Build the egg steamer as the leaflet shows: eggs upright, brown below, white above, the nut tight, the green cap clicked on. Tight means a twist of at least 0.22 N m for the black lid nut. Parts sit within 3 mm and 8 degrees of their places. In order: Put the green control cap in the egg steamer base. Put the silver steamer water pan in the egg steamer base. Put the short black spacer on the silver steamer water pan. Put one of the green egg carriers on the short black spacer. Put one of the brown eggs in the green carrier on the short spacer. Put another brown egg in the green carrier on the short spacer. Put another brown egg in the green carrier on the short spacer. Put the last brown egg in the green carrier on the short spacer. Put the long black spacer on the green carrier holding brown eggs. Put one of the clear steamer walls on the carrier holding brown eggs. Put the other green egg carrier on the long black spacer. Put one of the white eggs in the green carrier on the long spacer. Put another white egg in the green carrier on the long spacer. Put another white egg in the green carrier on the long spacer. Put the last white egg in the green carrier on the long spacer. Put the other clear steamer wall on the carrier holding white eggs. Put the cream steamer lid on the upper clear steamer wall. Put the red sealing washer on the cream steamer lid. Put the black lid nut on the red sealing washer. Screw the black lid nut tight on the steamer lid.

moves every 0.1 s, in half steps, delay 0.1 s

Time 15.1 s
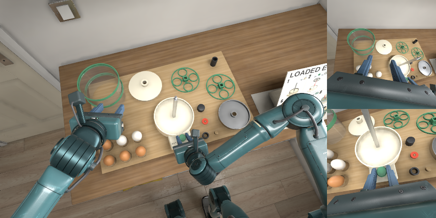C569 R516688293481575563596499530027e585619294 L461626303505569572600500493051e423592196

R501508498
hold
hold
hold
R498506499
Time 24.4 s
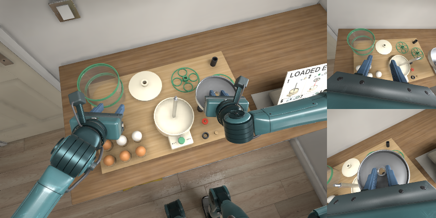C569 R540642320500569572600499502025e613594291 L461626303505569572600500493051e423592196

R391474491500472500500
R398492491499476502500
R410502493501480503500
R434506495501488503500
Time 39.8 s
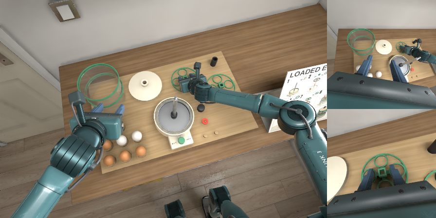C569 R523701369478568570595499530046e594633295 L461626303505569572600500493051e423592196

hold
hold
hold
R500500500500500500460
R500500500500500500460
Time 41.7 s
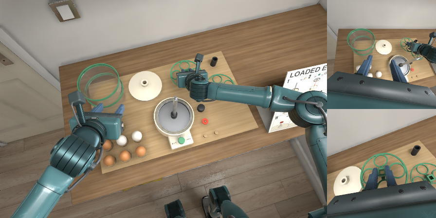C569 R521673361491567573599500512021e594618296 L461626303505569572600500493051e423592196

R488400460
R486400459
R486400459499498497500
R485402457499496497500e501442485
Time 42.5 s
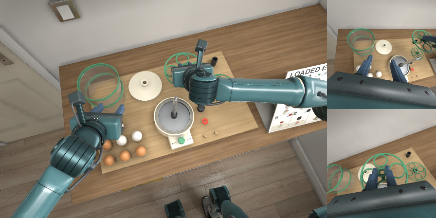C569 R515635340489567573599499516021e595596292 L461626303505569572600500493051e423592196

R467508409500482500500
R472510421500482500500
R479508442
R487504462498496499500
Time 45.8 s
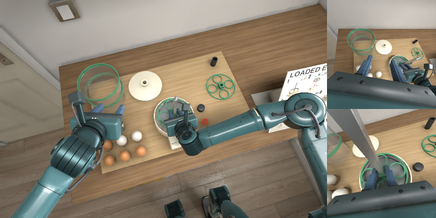C569 R508682318480568571596499528027e587617294 L461626303505569572600500493051e423592196

hold
hold
hold
hold
R506480483 L491524495494506500505
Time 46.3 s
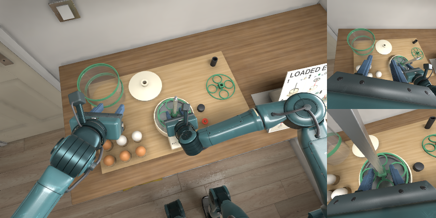C569 R508682318480568571596499528044e587617294 L461626303505569572600500493051e423592196

R512460466 L480550489487514502500
R522440455500498500500 L470576482480520504500e484542499
R536428455498496499500 L465590478477524505500
R554422472498492499500e561446500 L462600476475524504500
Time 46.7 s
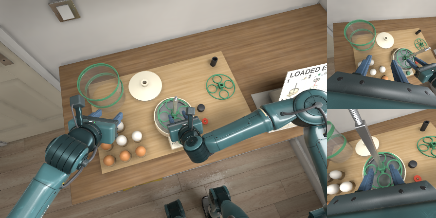C569 R511673311479568570596500529044e589613294 L456637300511577563598500483056e422597195

R566428491498490499500e585446497 L462600476475524506500
R575436515500486500500 L462598476474526508500
R578444531498484499500 L460598476475526511500
R581448540498484499500 L459598478477526511500e497534522
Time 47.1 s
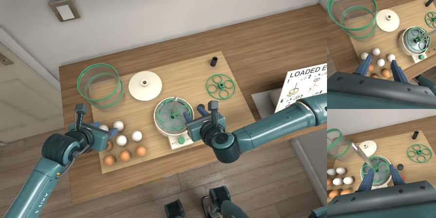C569 R525658310473568568593500538044e606602294 L448659295517588545594500465056e420603197

R581452542498484499500 L459596478477526511500e499528523
R581452542499484497500 L461586478479522512500
R581452542499482497500e611496451 L467572480484520511500
R581452542500482500500e603502446 L477552486489514509500
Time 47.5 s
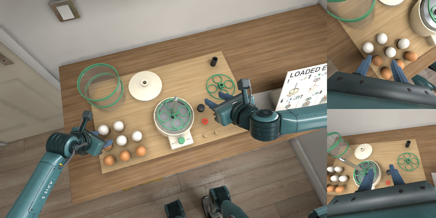C569 R542648319465570563587500548044e632600288 L439678291516595527586501449056e419609202

R581452542500484500500 L484534490492508506500
R572456537498486499500 L492516497495504503500
R561464531498488499500 L498506499
R543472523500490500500
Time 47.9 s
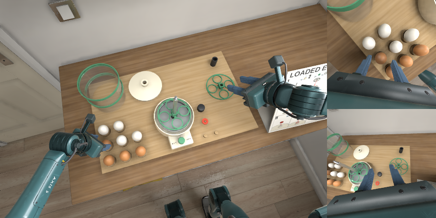C569 R558638327458570558581501558044e652602277 L437684289514597521583500444056e420610205

R528484516501494498500
R514492509
hold
R500500500500500500500
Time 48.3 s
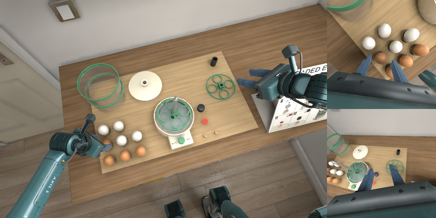C569 R563635330456570556579500561044e657603273 L437684289514597521583500444056e420610205

hold
R500500500
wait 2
L501518498
L501536496501500503500
L501548498e498528506
L500546500
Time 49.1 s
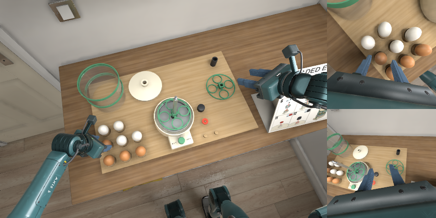C569 R563635330456570556579500561044e657603273 L437688289513597522583501444056e420612205

L500540500
L500526500
L500514500
hold
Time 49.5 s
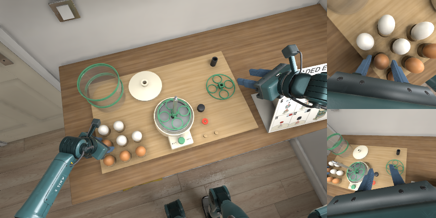C569 R563635330456570556579500561044e657603273 L437696289513597522583501444056e420616206

hold
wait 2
L500500500500500500496
hold
L500500500500500500496
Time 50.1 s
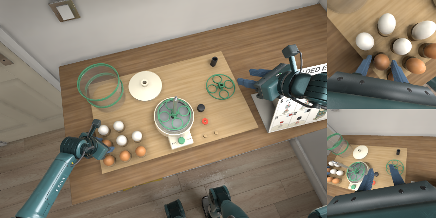C569 R563635330456570556579500561044e657603273 L437697289513597522583502444052e420616206

hold
L500500500500500500496
hold
L500500500500500500496
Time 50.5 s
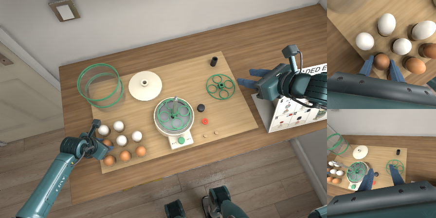C569 R563635330456570556579500561044e657603273 L437697289513597522583502444044e420616206

hold
L500500500500500500496
hold
L500500500500500500496
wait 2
L500472500
L504442501500502500500
L518420510500514500500
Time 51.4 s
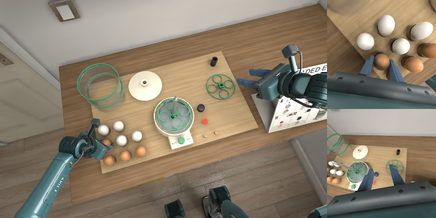C569 R563635330456570556579500561044e657603273 L437693289513597522583502444042e420616206

L532418517500526500500
L544426525498534499500
L550436527499538497500
L551442530501538498500
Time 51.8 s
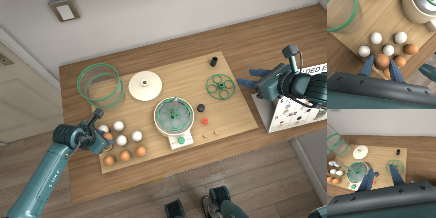C569 R563635330456570556579500561044e657603273 L444677293517597518570501429042e421611208

L552444528500538500500e520474541
L552446528500540500500e524472546
L554448529500540500500
L557458532501538498500
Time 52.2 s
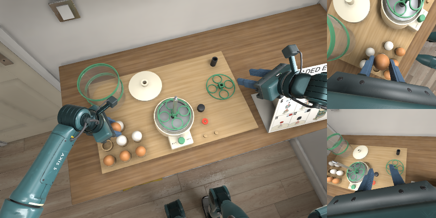C569 R563635330456570556579500561044e657603273 L455665299522597512547501412042e425606217

L559468532501538498500
L562482536500540500500
L566492537500540500500
L568502538500538500500
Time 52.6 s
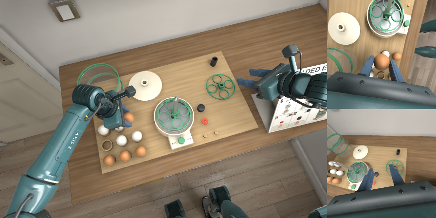C569 R563635330456570556579500561044e657603273 L468659306525597505520500402042e432604228

L568508538500538500500
L567514539500538500500
L567518539500540500500e562512559
L565524539501540498500e567516558
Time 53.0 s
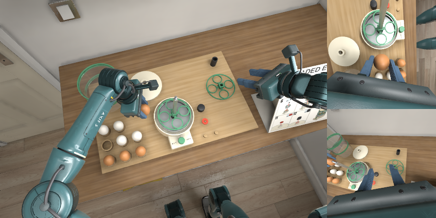C569 R563635330456570556579500561044e657603273 L483662314526597497492499400042e442605242

L564530536503538499500e568520555
L562536536500538500500
L560536535500538500500
L556534534500536500500
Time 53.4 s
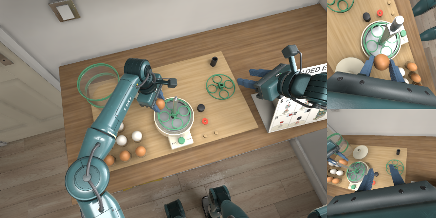C569 R563635330456570556579500561044e657604273 L496668321525596489464499407042e457610254

L547532529502532501500
L535524520502522501500
L523514514502514501500
L510506508500508500500
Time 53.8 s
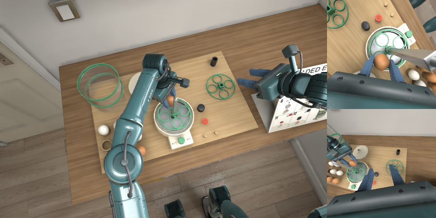C569 R563635330456570556579500561044e657604273 L505674327522596485446499416042e474616261

hold
hold
hold
hold
L501520498
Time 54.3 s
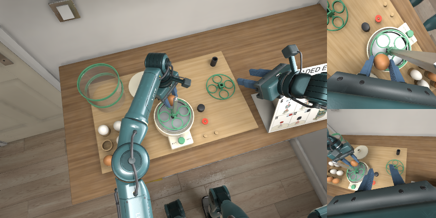C569 R563635330456570556579500561044e657604273 L506675327522596484444499417042e478618262

L501538498
L499538497
L500524500
L500512500
